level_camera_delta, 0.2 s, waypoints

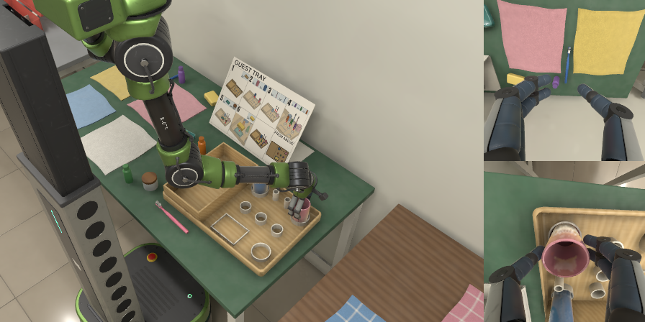R 206 1241 976, 0 100 0, -58 0 -81, 57, tips 0 -37 145, 12 37 147, -12 37 147. L -378 1030 1723, 0 100 0, -66 0 75, 40, tips 0 29 146, 12 -28 146, -12 -28 146. Base. Camera 1312, 0 72 69, 100 0 0

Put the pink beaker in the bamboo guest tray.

R500500500500500500517t500492500i500508500m500508500 L500500500500500500499t500500500i500501500m500501500 B500500500
